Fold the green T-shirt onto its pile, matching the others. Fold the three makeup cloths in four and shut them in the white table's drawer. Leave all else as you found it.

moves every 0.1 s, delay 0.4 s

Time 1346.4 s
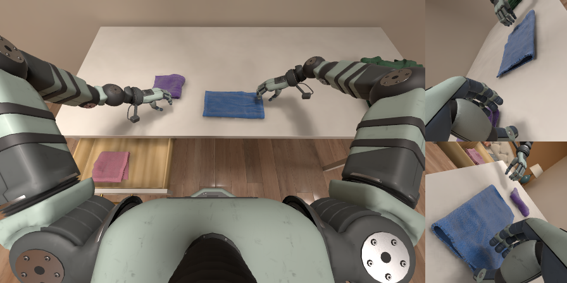C566 R559635362487599502401487511036t513515604i517564605m503564605r489563602e593556299 L450632351521597515422526443034t513484604i517437605m504437605r490437602e416536296 E500566

R499493504498517497500t501511498i500493499m500496500 L518496504498492503500t501488497i500509498m500505499
R499494505498517497500t500500501i500499500m500499500e501491496 L518496505498491503500t500501500i500501500m500501500
R499495505499516497500t500503500i500499500e501493497 L518497505497491503500t500498500i500501500m500501500
R499496504499517496500t499495501m500500501e499492498 L519497505497492502500t499507502i500495501
R499496505499517496500t500497500m500499500e496493500 L518497506498492502500
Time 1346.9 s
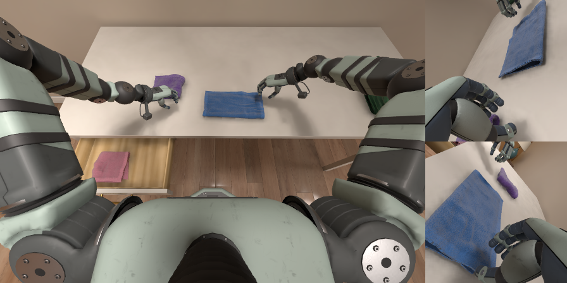C566 R559632365492600502408492538028t513520604i517560605m503561605r489560602e594548297 L458630353514598513429519432025t513478604i517442605m503439605r490440602e425530297 E500566

R498497505499516497500m500499500e494494501 L517498507498491503500
R498498505499517498500 L519499508497491503500
R498500505498517498500 L520499509497491502500
R497501506498517499500 L520500510497490502500
R495502507499517499500 L521501512497489502500
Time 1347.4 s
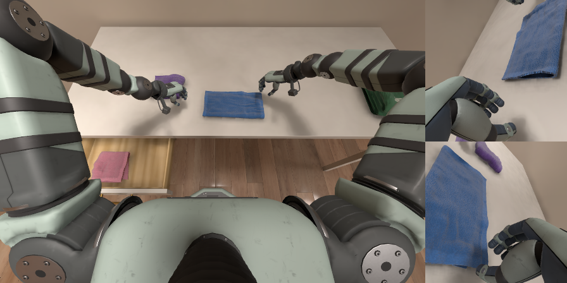C566 R559630368499600501424498565027t513520604i517559605m503560605r489560602e593543295 L468629356508599510441512420028t513480605i517440605m503440605r490440602e438526298 E500566

R493503507499517499500 L522502514497490501500
R493504507499517499500 L522502515497490501500
R492504507499517499500 L521502516497489502500
R492505506499517499500 L520502515497489502500
R493505505499517500500 L519502514498490501500
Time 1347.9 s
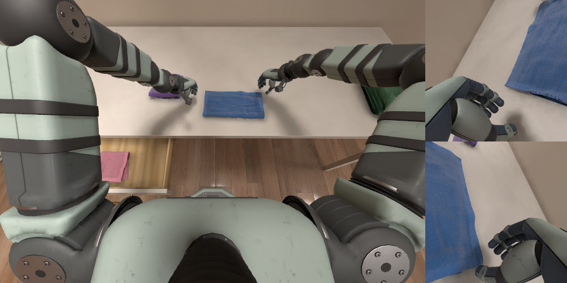C566 R557631372501600498449502586028t513519604i517559605m503560605r489560602e589541297 L480629363503600504456505410028t513481605i517440605m503440605r490440602e451527299 E500566

R494504504499517500500 L516502513498490501500
R495504503499517499500 L514503512497489501500
R496507502499515499500 L515508515497489501500e512525509
R497510502499513499500 L516512518497489501500e511533511
R499510501499510500500 L512515514497490501500e508533510
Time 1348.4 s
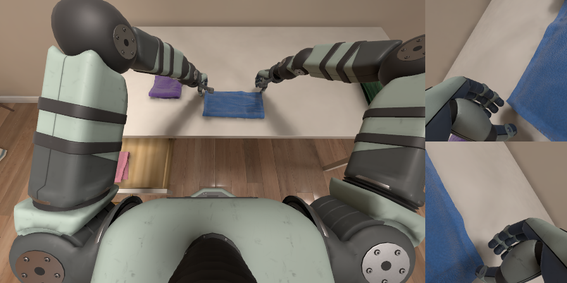C566 R554634376500600496480504598028t513519604i517559605m503560605r489560602e582542301 L491631371500600499475499403028t513481605i517440605m503440605r490440602e463533301 E500566

R499508500499507500500 L508514508498492500500e506529508
R499503499 L503508503e502517504
R499500498500501500500 Le501508502
L498498499501500500500
hold
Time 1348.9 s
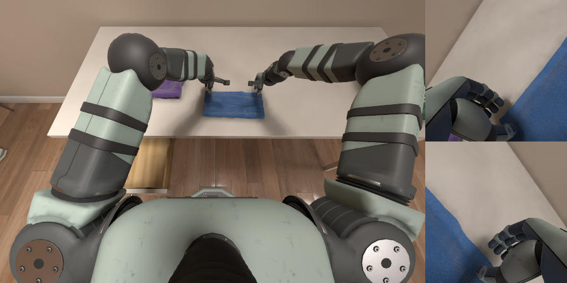C566 R553639377500600493502507600028t513519604i517559605m503560605r489560602e576545304 L498638379500600493494493400028t513481605i517440605m503440605r490440602e468548305 E500566

R499500499
hold
L498499499
R499499499 L497499499
hold
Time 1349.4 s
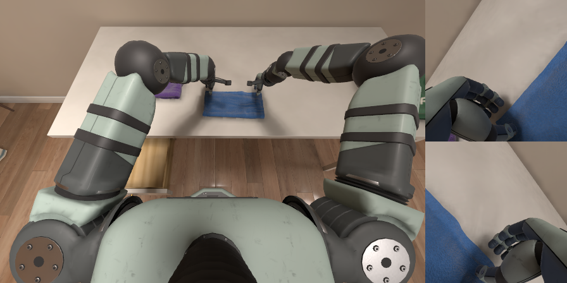C566 R553639377499600493503507600028t513519604i517559605m503560605r489560602e576546305 L499638379500600493495493400028t513481605i517440605m503440605r490440602e469549305 E500566

hold
hold
R499501499 L499501499
R499503499 L499504500
R499506500 L499506500
R500507500 L499507500
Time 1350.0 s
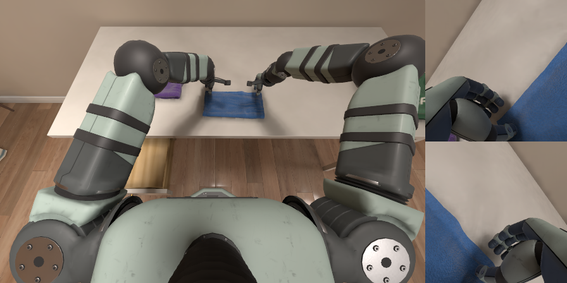C566 R553640377499600493503507600028t513519604i517559605m503560605r489560602e576546305 L498638380500600493495493400028t513481605i517440605m503440605r490440602e468549305 E500566

R500507499 L498508500
R499507499 L498507500
R499506499 L499506500
R499504499 L499505499
hold
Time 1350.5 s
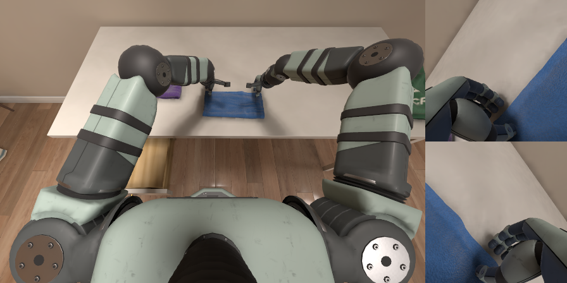C566 R553644377499600493503507600028t513519604i517559605m503560605r489560602e575548306 L498642380500600493495493400028t513481605i517440605m503440605r490440602e469552306 E500566

hold
hold
R499502498t500504500i500498500m500497500r500497500 Lt500495499i500503500m500503500r500503500
R499502497t500505500i500497500m500496500r500495500 L499503497t500493500i500505500m500504500r500504500
R500502496t500505500m500496500r500495500 L499503496m500504500r500504500
R500502496t500505500i500496500m500496500r500495500 L498503496i500505500m500504500r500504500
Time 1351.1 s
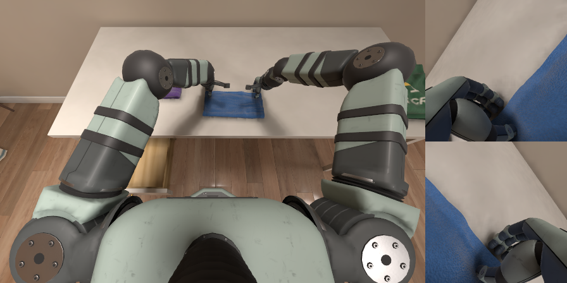C566 R553645378499600494503506600028t513519604i517559605m503560605r489560602e575550307 L498643381500600493495493400029t512482605i517440605m503440605r490440602e469554307 E500566

R500502496t500504500i500496500m500496500r500495500 L498504496t501494499i500505500m500504500r500504500
R500502496t500504500m500496500r500495500 L499504496t500493499i500505500m500504500r500504500
R500502496t500505500i500496500m500495500r500495500 L499504496t500496500i500506500m500504501r500504500
R500502496i500496500m500495500r500495500 L499504496t501500500i500506500m500504500r500504500
Rt500505500i500496500m500495500r500495500 Lt500501500i500506500m500505500r500505500
